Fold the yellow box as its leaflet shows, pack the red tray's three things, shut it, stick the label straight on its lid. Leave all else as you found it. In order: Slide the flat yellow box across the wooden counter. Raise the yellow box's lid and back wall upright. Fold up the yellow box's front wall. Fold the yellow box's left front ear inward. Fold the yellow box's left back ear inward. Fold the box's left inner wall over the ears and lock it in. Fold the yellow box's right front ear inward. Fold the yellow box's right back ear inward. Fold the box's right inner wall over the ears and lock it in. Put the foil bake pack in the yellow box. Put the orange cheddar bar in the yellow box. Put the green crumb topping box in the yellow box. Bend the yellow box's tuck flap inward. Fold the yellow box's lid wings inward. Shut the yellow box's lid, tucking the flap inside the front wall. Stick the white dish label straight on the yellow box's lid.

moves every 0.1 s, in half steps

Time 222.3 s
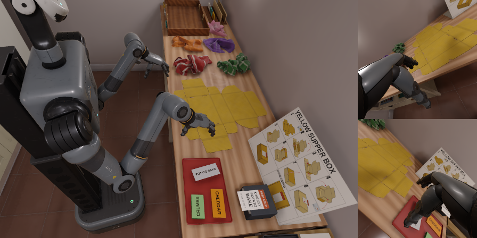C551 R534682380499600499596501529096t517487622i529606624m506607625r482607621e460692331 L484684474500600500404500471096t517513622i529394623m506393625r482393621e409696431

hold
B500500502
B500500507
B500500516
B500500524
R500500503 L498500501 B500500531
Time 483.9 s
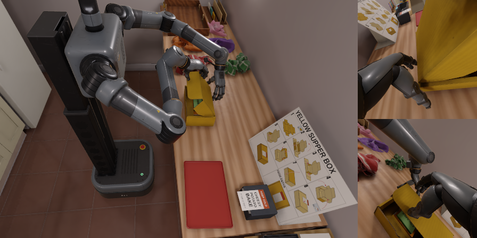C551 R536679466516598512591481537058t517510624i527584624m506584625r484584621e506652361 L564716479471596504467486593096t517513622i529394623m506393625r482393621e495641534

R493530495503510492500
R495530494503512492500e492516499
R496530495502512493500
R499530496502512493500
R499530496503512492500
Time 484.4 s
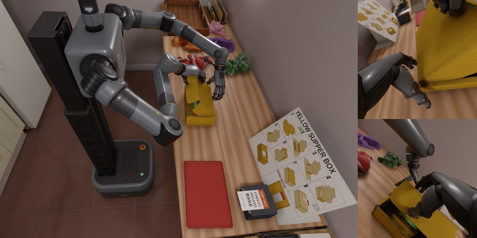C551 R535686465524596512593474527058t517509624i527584624m506584625r484584621e503657362 L564716479471596504467486593096t517513622i529394623m506393625r482393621e495641534

R499530496503512492500
R502530496502512493500
R505530496501512492500 Li500501501
R505528496501512492500
R505526496502512490500 Li500501500
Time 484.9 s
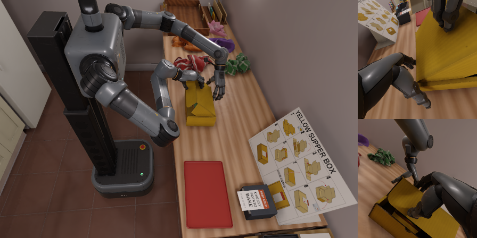C551 R535693464532594511593466516059t517508624i527584624m506584625r484584621e501662364 L564716479471596504467486593096t517513622i529394623m506393625r482393621e495641534

R505524496502514490500e495512512
R506520498502514490500
R506514498t499502500
R504506499500502497500 Li500502501
Li500503501
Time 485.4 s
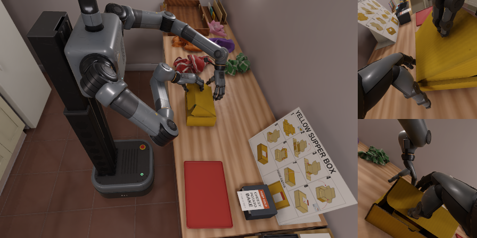C551 R536697463538592509592461509060t517508624i527584624m506584625r484584621e500665366 L564716479471596504467486593096t517513622i529394623m506393625r482393621e495641534

hold
R502502499t500503500
R504510499499504498500 Li500504501
R509518498500506497500 Li499506502
R507522496500508497500t499503500 Li499507502
R506524495499508498500 Li499508503
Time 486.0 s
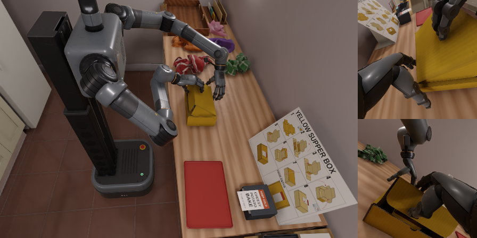C551 R537700463540591508591460505059t517509623i527584624m506584625r484584621e499666368 L564716479471596504467486593096t517513622i529398624m506393625r482393621e495641534

R503522497 Li499507502
R499522498500502503500t500503500 Li499505501
R496520498501502507500t500504500
R493520498499502511500 Li500502500
R496518498497500515500t501504500i500499500m500499500e502500499 Li500504501
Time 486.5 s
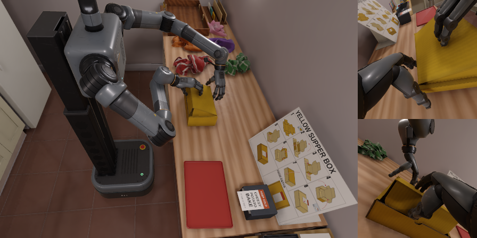C551 R535704462537593506593463502061t516508623i527585624m506586624r484584621e497669369 L564716479471596504466486593096t517513622i528401625m506393625r482393621e495641534

R502514499499500517500t501506500i500496500m500498500e503496497 Li500505501
R504510499500500518500t501506500r500499500
R503510497500500521500t501505500
R503510497500500521500t500503500i500499500 Li500504501
R502510499499500520500t500502500m500499501 Li500504501
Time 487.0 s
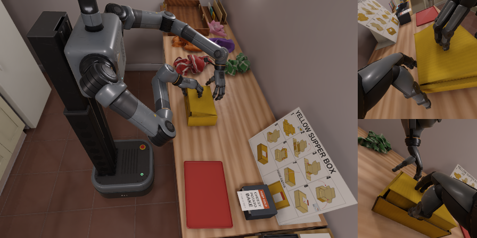C551 R535706462523597506597477503057t517510624i527581624m506586624r484584621e498668368 L564716479471596504467486593096t517513622i528402625m506393625r482393621e495641534

R502508499499500520500t500501500i500501500m500500501
R499508498499500520500i500502500
R497508500499500520500t501500500
R496506498499500520500
R492506499500500518500t500501500m500498500r500501500
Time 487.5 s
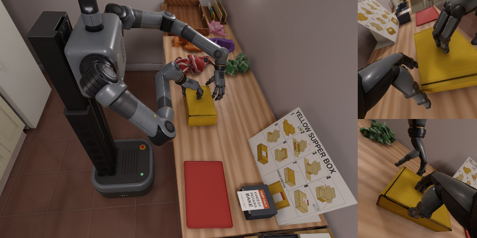C551 R533708462504600505600496503058t517510624i527583624m506586625r484583621e498669369 L564716479471596504467486593096t517513622i528406626m506393625r482393621e495641534

R487504501500500516500t499500500i500501500 Li501491498
R490502501501500510500e503498500 Li501489497
Rt500499500 Li501490497
R500502500m500499500
hold
